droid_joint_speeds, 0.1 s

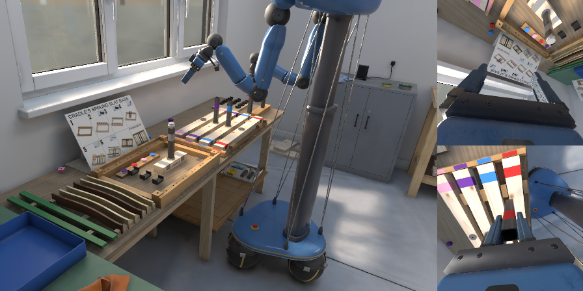R joints -17 0 112 0 -112 -87, 412 -112 219, 0 0 -100, -97 -25 0, 30. L joints 40 1 140 0 -106 0, 386 475 401, 44 38 -82, -65 76 0, 94. Torso joints 829. Base. Camera -824 1576 790, 60 -68 -41, -73 -68 7

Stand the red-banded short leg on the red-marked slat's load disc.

[-0.51, 0.01, 0.02, -0.05, -0.05, -1.11, 1.00, 0.00, 0.00, 0.00, 0.00, 0.00, 0.00, 0.00, 0.000, 0.000, 0.000, 0.00]
